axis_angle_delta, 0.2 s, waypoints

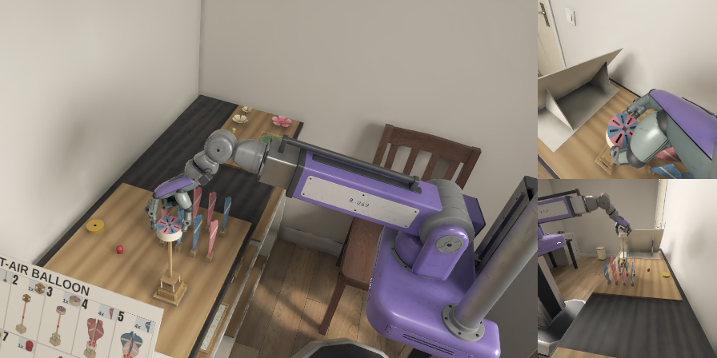R 643 200 279, -15 33 -93, 97 23 -7, 53, tips 15 12 122, 24 79 123, 6 80 123, -8 28 65, -17 31 57. Base. Camera 279 830 1026, 17 -76 -63, -94 -32 13

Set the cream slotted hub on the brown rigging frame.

position: 0.0 0.0 -1.7; gripper: 3.8; thumb: 0.0 1.5 -0.3; index: -0.1 -1.0 -0.1; middle: 0.0 -0.9 -0.2; ring: 0.0 0.0 -0.1; little: 0.0 0.0 0.1
base: 0.0 0.0 0.0
